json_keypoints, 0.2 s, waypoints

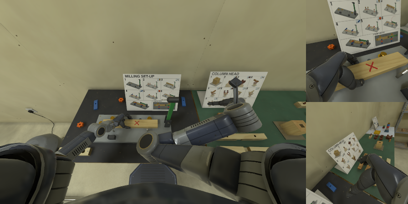R 400 -339 302, 63 11 -77, 17 -98 0, 96, tips 15 -12 123, 21 106 124, 4 106 125, -13 107 122, -28 104 102. L 409 170 28, -1 -54 -84, -100 1 0, 50, tips 15 -15 124, 23 -79 126, 6 -79 125, -10 -43 56, -22 -42 51. Base. Head 0 54. Camera 106 2 716, 58 0 -81, 0 -100 0
{"right": {"points": [325.1, -352.3, 394.8, 390.4, -281.9, 302.4, 410.5, -396.2, 302.4], "thumb": [15.0, -12.0, 123.1], "index": [21.1, 105.7, 124.2], "middle": [4.0, 106.3, 125.3], "ring": [-12.5, 106.7, 121.6], "little": [-28.1, 104.4, 102.2]}, "left": {"points": [409.9, 235.1, 128.4, 374.3, 170.0, 27.8, 444.1, 169.4, 27.7], "thumb": [14.9, -14.5, 124.4], "index": [22.8, -79.3, 125.6], "middle": [5.8, -79.4, 125.3], "ring": [-10.0, -43.0, 55.7], "little": [-21.9, -41.7, 50.8]}, "base": [0.0, 0.0, 0.000], "head": [-0.001, 0.950]}

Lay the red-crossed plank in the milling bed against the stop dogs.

{"right": {"points": [324.9, -352.4, 394.8, 390.3, -282.0, 302.4, 410.4, -396.3, 302.4]}, "left": {"points": [411.8, 237.8, 128.7, 383.6, 172.7, 28.1, 438.7, 172.4, 28.0], "thumb": [18.3, -50.7, 114.1], "index": [21.6, -60.4, 122.4], "middle": [5.5, -60.5, 120.1], "ring": [-10.1, -43.3, 55.6], "little": [-21.5, -41.7, 50.7]}, "base": [0.1, 0.0, 0.000]}
